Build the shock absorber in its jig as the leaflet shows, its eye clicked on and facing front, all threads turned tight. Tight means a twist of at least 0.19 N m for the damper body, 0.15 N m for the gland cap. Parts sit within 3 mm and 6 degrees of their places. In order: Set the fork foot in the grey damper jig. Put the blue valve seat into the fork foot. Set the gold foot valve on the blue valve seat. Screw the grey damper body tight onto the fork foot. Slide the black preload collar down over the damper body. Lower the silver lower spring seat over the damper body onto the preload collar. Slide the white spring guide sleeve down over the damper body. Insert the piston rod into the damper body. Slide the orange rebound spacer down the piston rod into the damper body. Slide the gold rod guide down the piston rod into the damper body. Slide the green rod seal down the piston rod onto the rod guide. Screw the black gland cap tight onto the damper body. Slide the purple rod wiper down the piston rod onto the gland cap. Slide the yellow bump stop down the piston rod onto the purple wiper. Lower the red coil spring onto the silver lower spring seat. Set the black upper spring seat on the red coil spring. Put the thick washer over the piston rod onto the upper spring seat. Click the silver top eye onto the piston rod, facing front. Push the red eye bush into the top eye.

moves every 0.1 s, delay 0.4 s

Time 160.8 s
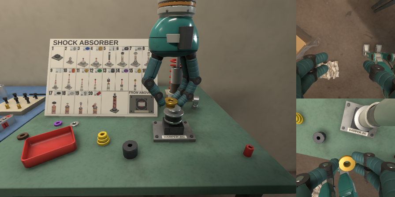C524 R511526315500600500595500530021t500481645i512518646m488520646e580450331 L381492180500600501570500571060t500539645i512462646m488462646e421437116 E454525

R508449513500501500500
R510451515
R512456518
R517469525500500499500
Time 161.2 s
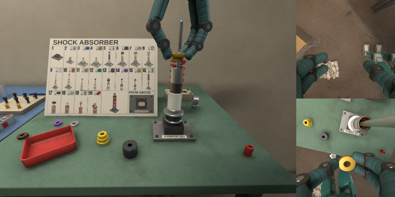C524 R514503318500600500595500530020t500482645i512518646m488520646e587442326 L381492180500600501570500571060t500539645i512462646m488462646e421437116 E454525

R521483529
R518491524
R512495515
R505498507
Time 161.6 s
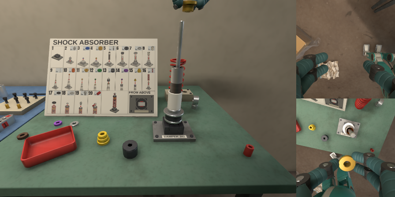C524 R518483325499600500595501530020t500482645i512518646m488520646e591440323 L381492180500600501570500571060t500539645i512462646m488462646e421437116 E454525

hold
hold
hold
hold
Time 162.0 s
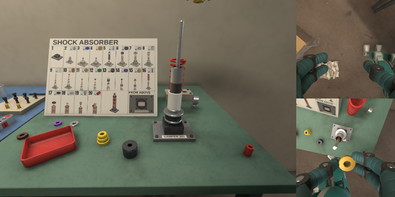C524 R525479334500600500595500530020t500482645i512518646m488520646e595440320 L381492180500600501570500571060t500539645i512462646m488462646e421437116 E454525

B497497504
B492493512
B487487521
B482482528
B477477536
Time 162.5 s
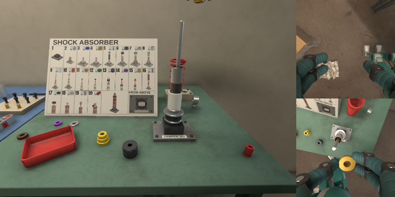C524 R525479334500600500595500530020t500482645i512518646m488520646e596440320 L381492180500600501570500571060t500539645i512462646m488462646e421437116 E454525

B472473543
B469470548
B466467552
B464464556
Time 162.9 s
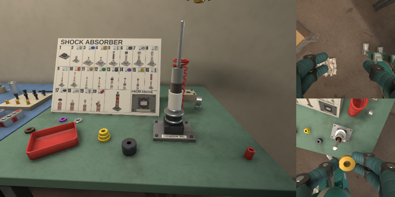C524 R525479334500600500595500530020t500482645i512518646m488520646e596440320 L381492180500600501570499571060t500539645i512462646m488462646e422437116 E454525

B463462559
B462461561
B462461561
B463462559
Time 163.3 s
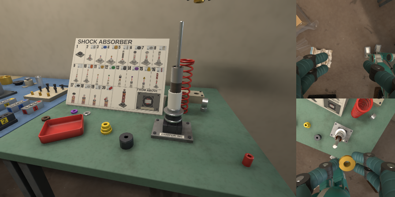C524 R525479334500600500595500530020t500482645i512518646m488520646e596440320 L381492180500600501570499571060t500539645i512462646m488462646e422437117 E454525

R500500501 B464464557
B466466554
B469469549
B472473543
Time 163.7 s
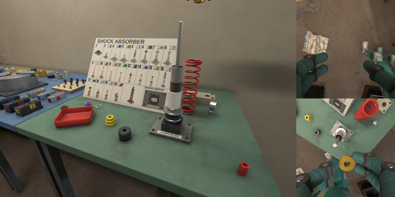C524 R525479334500600500595500530020t500482645i512518646m488520646e595440319 L381492180500600501570499571060t500539645i512462646m488462646e416437119 E454525

B476477537
B481482530
B486487522
B492492513
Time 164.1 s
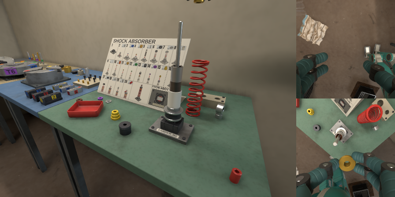C524 R525479334500600500595500530020t500482645i512518646m488520646e595440320 L381492180500600501570499571060t500539645i512462646m488462646e421437116 E454525

B497497505
hold
B499499501
B498498503
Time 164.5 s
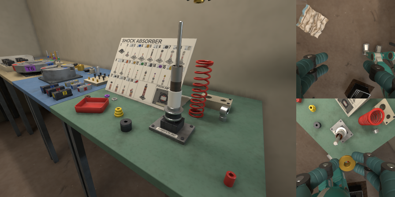C524 R525479334500600500595500530020t500482645i512518646m488520646e595440320 L381492180500600501570500571060t500539645i512462646m488462646e420437117 E454525

B497497504
B497497504
B496497505
B495496507
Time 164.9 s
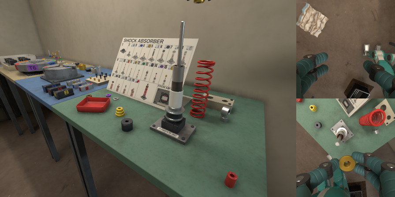C524 R525479334500600500595500530020t500482645i512518646m488520646e596440320 L381492180500600501570499571060t500539645i512462646m488462646e421437117 E454525

B495495508
B495495508
B494495509
B494494509
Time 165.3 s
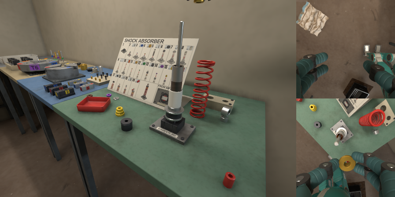C524 R525479334500600500595500530020t500482645i512518646m488520646e596440320 L381492180500600501570500571060t500539645i512462646m488462646e421437117 E454525

B493494510
B493494511
B493493511
B493493511
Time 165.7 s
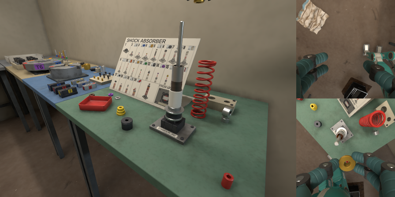C524 R525479334500600500595500530020t500482645i512518646m488520646e595440320 L381492180500600501570500571060t500539645i512462646m488462646e421437117 E454525

Rm500489496 B492493512
B492493512
B492493512
B492493512
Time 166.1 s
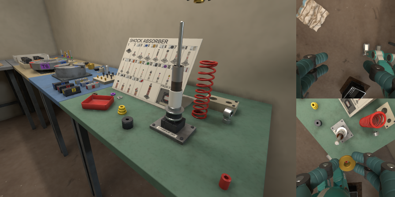C524 R525479334500600500595500530020t500482645i512518646m488520646e595440320 L381492180500600501570500571060t500539645i512462646m488462646e420437117 E454525

B492493512
B493493511
B493493511
B493493511
